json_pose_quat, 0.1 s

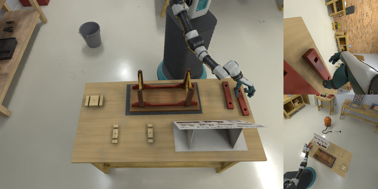R 764 -57 53, 57 -22 -79, 36 93 0, 64, tips 15 7 125, 24 86 126, 6 86 126, -10 40 66, -21 39 60. Base. Camera 1126 -850 1156, -50 15 -85, 38 92 -6
{"arm": {"position": [0.764, -0.057, 0.053], "rotation": [0.320, 0.172, 0.930, -0.060], "gripper": 0.064, "thumb": [0.015, 0.007, 0.125], "index": [0.024, 0.086, 0.126], "middle": [0.006, 0.086, 0.126], "ring": [-0.010, 0.040, 0.066], "little": [-0.021, 0.039, 0.060]}, "base": [0.000, 0.000, 0.000]}

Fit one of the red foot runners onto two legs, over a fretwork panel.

{"arm": {"position": [0.766, -0.058, 0.045], "gripper": 0.050, "thumb": [0.015, 0.019, 0.124], "index": [0.024, 0.075, 0.126], "middle": [0.006, 0.074, 0.126], "little": [-0.021, 0.039, 0.059]}}
